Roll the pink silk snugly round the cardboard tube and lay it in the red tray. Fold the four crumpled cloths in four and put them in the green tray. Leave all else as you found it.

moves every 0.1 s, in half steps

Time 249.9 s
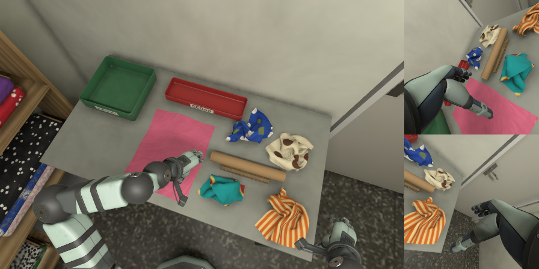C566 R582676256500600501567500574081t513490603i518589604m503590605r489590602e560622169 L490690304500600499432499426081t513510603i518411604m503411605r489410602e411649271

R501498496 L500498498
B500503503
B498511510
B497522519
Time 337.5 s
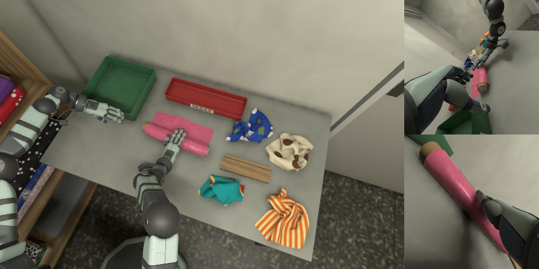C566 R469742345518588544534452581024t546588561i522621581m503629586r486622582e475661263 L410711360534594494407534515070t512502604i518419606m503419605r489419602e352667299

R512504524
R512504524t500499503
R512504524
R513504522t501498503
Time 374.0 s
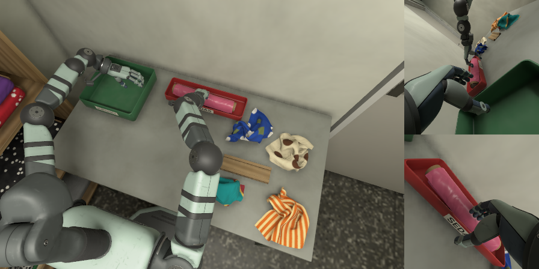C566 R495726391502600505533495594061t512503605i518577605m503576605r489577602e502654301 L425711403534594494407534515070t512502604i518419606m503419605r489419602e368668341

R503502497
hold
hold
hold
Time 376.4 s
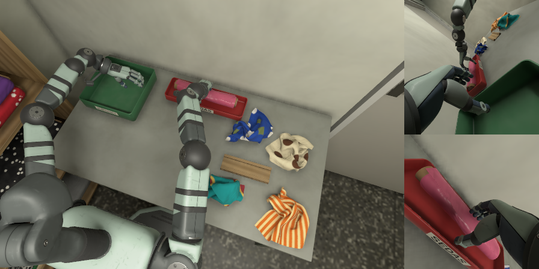C566 R499725402502600505534494594062t512502605i518577605m503578606r489577602e495664306 L425711403534594494407534515070t512502604i518419606m503419605r489419602e368668341

R500502500
Rm500499500
Rm500498500
hold
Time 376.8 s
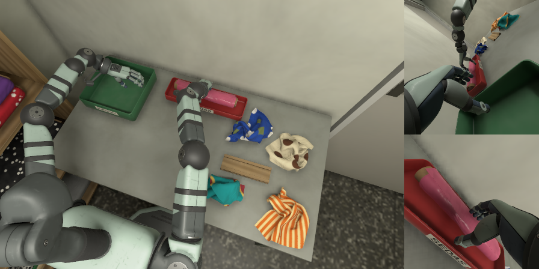C566 R499725402502600505534494594062t512502605i518577605m503577606r489577602e494665307 L425711403534594494407534515070t512502604i518419606m503419605r489419602e368668341

Rm501498499
hold
R500500492
R499500487m500499500
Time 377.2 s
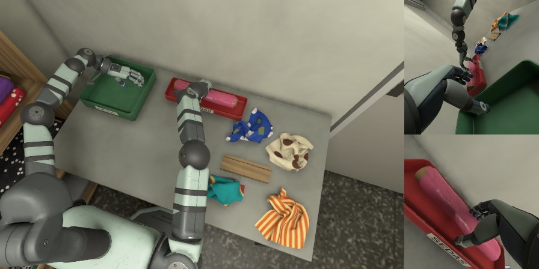C566 R498725402502600505533495594062t512502605i518577605m504576605r489577602e494665306 L425711403534594494407534515070t512502604i518419606m503419605r489419602e368668341

R500500485
R498500485
R498500485
R499500487
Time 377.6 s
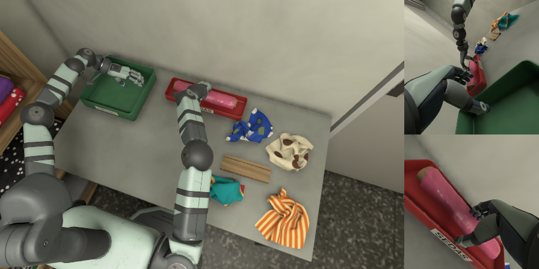C566 R498725400502600506533494594062t512502605i518577605m504576605r489577602e496662305 L425711403534594494407534515070t512502604i518419606m503419605r489419602e368668341

R501500490
Rm500500501
R501502494
Ri500499500
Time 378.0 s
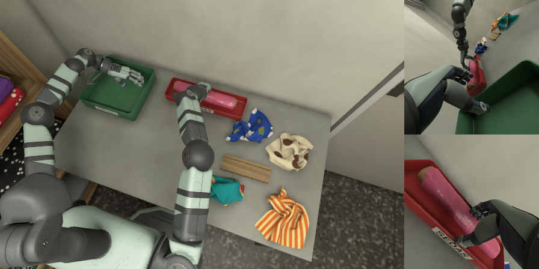C566 R497725399502600506533494594062t512502605i518577605m504577605r489577602e497661305 L425711403534594494407534515070t512502604i518419606m503419605r489419602e368668341

hold
Ri500499500
R503496497i500501500m499499501
R503486495i500501500
R502474490
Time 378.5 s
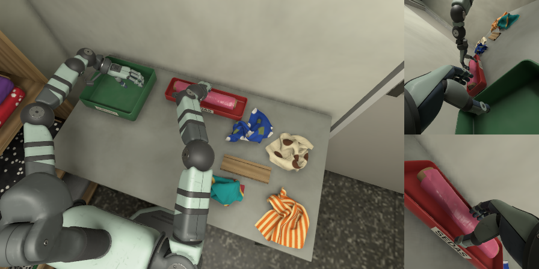C566 R498723398502600505533495594061t512502605i518577605m503576606r489577602e497660305 L425712403534594494407534515070t512502604i518419606m503419605r489419602e368668341

R502462484
R502458476502500500500m501500499
R502460469502500499500
R502460468
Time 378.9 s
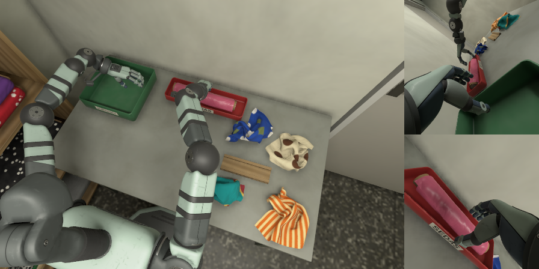C566 R498715394502600506533493594061t512502605i518577605m504576605r489577602e500652301 L425711403534594494407534515070t512502604i518419606m503419605r489419602e368668341

R502462468502500500500m500501500
R502464468
R502468469
R502472476502500499500
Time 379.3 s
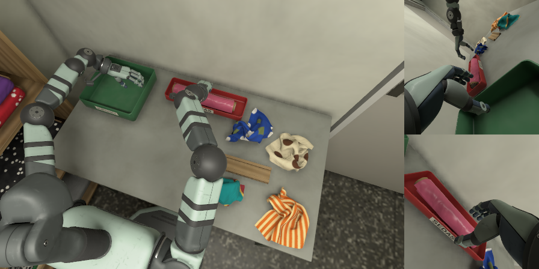C566 R498707387502600507533492594062t512502605i518577605m504577605r489577602e504644295 L425711403534594494407534515070t512502604i518419606m503419605r489419602e368668341

R503480482
R501488488
hold
hold
hold
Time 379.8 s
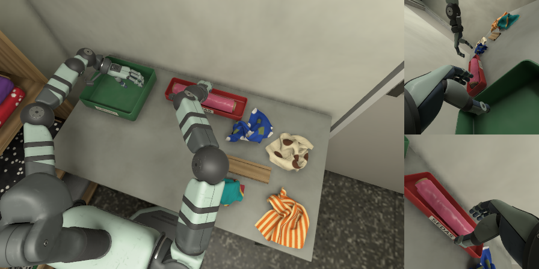C566 R498705386503600508533491594062t512502605i518577605m504577605r489577602e505642293 L425711403534594494407534515070t512502604i518419606m503419605r489419602e368668341

B497497500
B488488500
B476478500
B468470500
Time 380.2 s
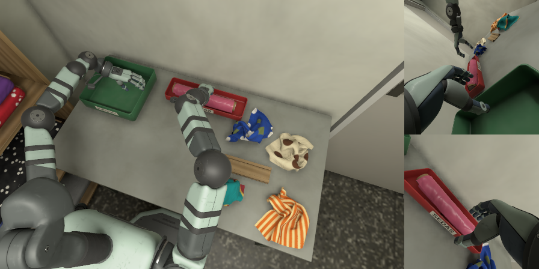C566 R500706381503600507533492594062t512502605i518577605m504577605r489577602e508641286 L427713398534594494407535515070t512502604i518419606m503419605r489419602e370668334

B466468500
B471472500
B481481500
B493493500
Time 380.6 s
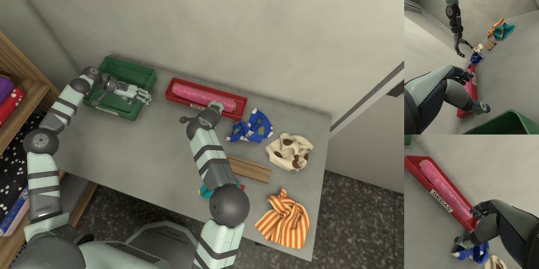C566 R509704362502600509533491594062t512502605i518577605m504577605r489577602e515642270 L436710379534594495407534515070t512502604i518419606m503419605r489419602e378669319

hold
hold
hold
hold
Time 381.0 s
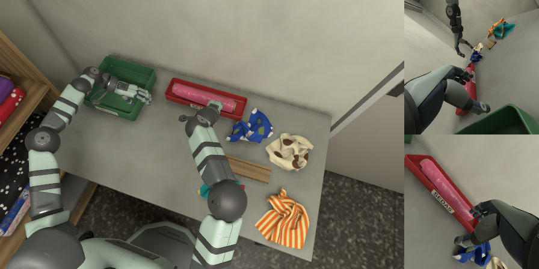C566 R507706364503600508533492594062t512502605i518577605m504577605r489577602e515642271 L435712382534594494407535515070t512502604i518419606m503419605r489419602e378668319

hold
hold
hold
hold
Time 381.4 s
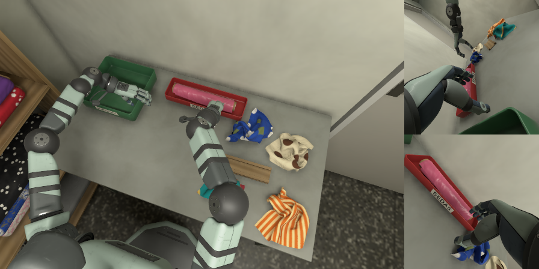C566 R508705363503600508533491594062t512502605i518577605m504577605r489577602e515642270 L435711381534594494407534515070t512502604i518419606m503419605r489419602e378668319

hold
R505498489500492500500i500499500 L507494487500498502500m500501500
R511498480500484500500t500501500i500498500m500498500r500499500 L516494477501494502500t501496501r500501500
R516500471500476500500t500503500m500499500 L525492467501492504500t501492501i500502500m500502500
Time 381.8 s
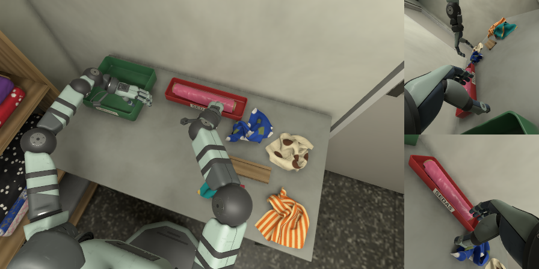C566 R509705362503600508527492596061t512503605i518576605m504576605r489577602e518641268 L437711379533594495407534513069t512501605i518419606m503420605r489419602e375666318

R517500465498468501500t501508500i500496500m500497500r500498500 L531488460500490506500t500498500i500501500m500503500r500503500
R518500463498464501500t500501500i500499500m500498500 L533488459500488506500i500503500
R518502461500464500500t500503500i500497500m500498500r500498500 L533490459500488506500t500499500i500501500m500501500r500503500
R518500463500466500500t500498500i500499500 L531490458500490506500t500501500i500499500m500501500r500501500
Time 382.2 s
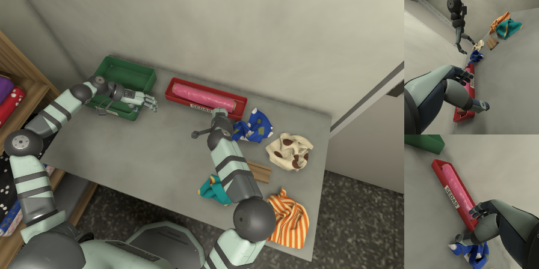C566 R512706355501600507505493600054t513507605i518574605m504574605r489575602e530639260 L442709372529596498405530506063t513498605i518422606m503422605r489422602e370660314

R518500463498466501500t500500499i500499500m500498500r500498500 L531490458500490506500t500498500i500501500m500503500r500502500
R518500463498466501500t500502500i500498500m500499500 L533490459500488506500i500503500
R517500465498464501500t500508500i500495500m500498500r500498500 L533490459500488506500t500497500m500503500r500503500
R517500465498464500500t500501500i500499500m500499500r500498500 L533490459500490506500i500502500
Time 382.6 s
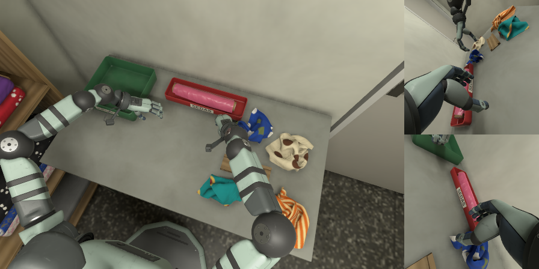C566 R516706347499600506475494597050t513509605i518570605m504572605r490573602e538639253 L450707362524597501403524497059t513496605i518424606m503425605r489425602e367656311

R518502463498466500500i500499500m500498500 L533492459500490506500i500502500m500502500r500502500
R516504463500466502500i500501500 L534498455499490506500i500502500
R516508461500466500500t500499500i500499500m500498500r500498500 L537504452499492506500t500498500i500502500m500502500r500502500e508496502
R514510460498464500500 L540508450499492504500i500503500
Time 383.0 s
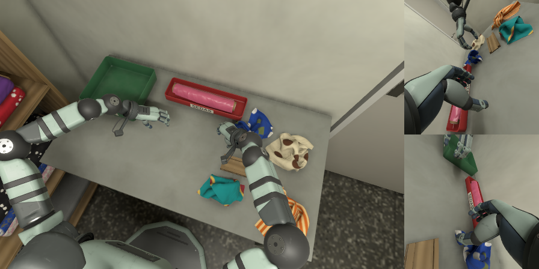C566 R520707339498600505450494587049t513508604i518570605m504570605r490571602e545641248 L458707352519598502402519490055t513494605i518426606m503427605r489427602e368653310

R512512460498464500500t500501500 L538514448499492504500t500498500m500502500r500502500
R512512462500466500500m500499500 L539516446499494504500i500502500
R514512460500466500500t500502500i500499500m500499500r500499500 L539514446499494504500t500498500i500499500r500502500
R512512460498466500500t500504500i500498500m500499500 L539514446499494506500t500501500m500501500
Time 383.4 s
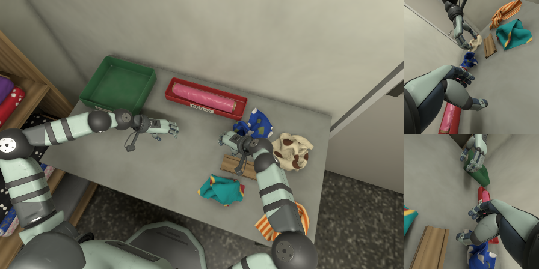C566 R523710330497600504429495570047t513509604i518569605m504569605r490570602e548643244 L467711341516599502403516484051t513492605i517428606m503429605r489429602e372651310

R512512460498466500500t500501500i500499500m500499500r500499500 L539514446499494506500t500498500i500502500m500502500r500502500
R512512462499466498500t500501500r500499500e509512496 L539514446499494504500
R512512462500464498500i500499500m500498500r500499500e507510498 L539514446499494504500t500497500m500502500
R512512460500464500500r500499500 L539516446499494506500t500501500i500499500m500501500r500501500
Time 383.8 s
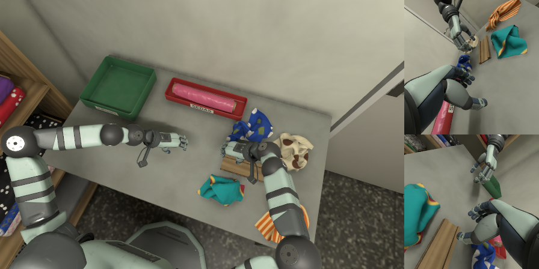C566 R526713322497600503412496548044t513511604i518568605m504568606r490569602e550644242 L475714329511599502403512479048t513491605i517430606m503431606r489430602e380648311

R512510460498466500500t500501500r500498500 L539516446499492506500t500496499i500501499m500502499r500502500
R512512462498466500500r500499500 L539514446499492504500t500500499i500500499m500501500
R512512462500466498500t500501500i500499500m500499500r500499500 L536514447499494504500t500498500i500503500m500502500r500502500
R512512462500466498500t500504500i500498500m500498500r500499500 L536516447499494504500t500497500i500502500
